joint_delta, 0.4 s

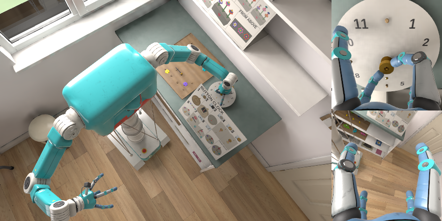R joints 14 64 19 117 -65 93 -113, 356 -339 1234, 18 73 -66, 91 -38 -18, 126, tips 0 -73 123, 72 0 123, 0 72 123, -72 0 123. L joints 4 50 1 77 -130 86 28, 349 590 861, 1 0 -100, 80 61 1, 22, tips 0 19 111, 86 0 117, 0 -17 111, -86 0 117. Torso joints 593. Base. Camera 521 -137 2346, -22 22 -95, 68 73 1

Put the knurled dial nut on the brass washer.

Rt500500500m500500500r500500500 L500498494503492498506485t500497499i500500500m500504498r501500500 B500500500
